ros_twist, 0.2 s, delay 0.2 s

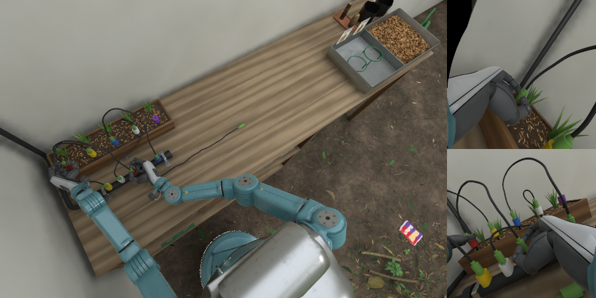R 650 188 70, 55 78 -29, 83 -52 19, 1, tips 20 37 105, 19 59 107, 7 46 62. L 791 362 125, 90 -35 -26, -38 -92 -7, 1, tips 20 -35 105, 19 -58 107, 7 -45 63. Base. Camera 241 79 1047, 26 -26 -93, -56 -82 7

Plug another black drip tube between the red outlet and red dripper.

right_twist: {linear: {x: -0.002, y: -0.004, z: 0.001}, angular: {x: -0.02, y: -0.02, z: -0.01}}
right_gripper: {position: 0.000}
right_thumb: {thumb_x: 0.000, thumb_y: 0.000, thumb_z: 0.000}
right_index: {index_x: 0.000, index_y: 0.000, index_z: 0.000}
right_middle: {middle_x: 0.000, middle_y: 0.000, middle_z: 0.000}
left_twist: {linear: {x: 0.000, y: 0.000, z: 0.000}, angular: {x: 0.03, y: -0.01, z: 0.00}}
left_gripper: {position: 0.000}
left_thumb: {thumb_x: 0.000, thumb_y: 0.000, thumb_z: 0.000}
left_index: {index_x: 0.000, index_y: 0.000, index_z: 0.000}
left_middle: {middle_x: 0.000, middle_y: 0.000, middle_z: 0.000}
cmd_vel: {linear: {x: 0.000, y: 0.000}, angular: {z: 0.00}}
